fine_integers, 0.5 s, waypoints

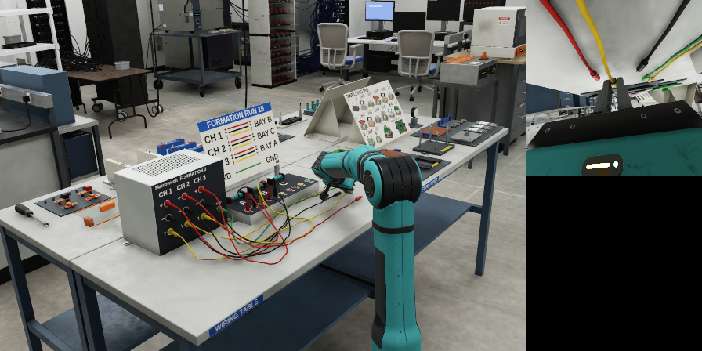R 483 -596 38, -2 -74 -67, 100 -2 0, 11. Camera -305 1071 795, 54 -77 -35, -83 -56 -5
48336,-59604,3800,17459,17111,-7779,1058

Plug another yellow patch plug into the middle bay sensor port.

54954,-50910,12322,18715,17418,-6578,0
